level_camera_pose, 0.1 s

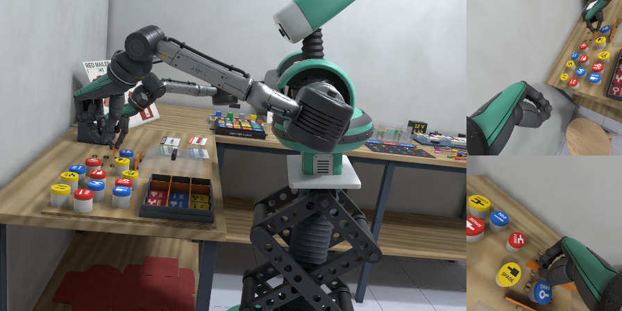R -318 413 1370, 0 100 0, -100 0 -5, 0, tips 14 39 124, 23 51 126, 6 53 125, -10 40 63, -21 39 57. L -230 252 884, -1 100 0, 86 1 -51, 0, tips 16 -42 124, 24 -51 125, 7 -51 125, -10 -41 60, -22 -40 54. Camera 1298, 4 28 96, 99 -13 0
R421603592500600500400500495000t500500500i500500500m500500500r500500500l500500500 L443563471499600500586501449000t500500500i500500500m500500500r500500500l500500500

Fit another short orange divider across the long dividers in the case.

R424599590500600500401500486000t503515495i498494497m500492496r500500498l501500498 Lt501497499i499502499m499502499r500500499l501500500
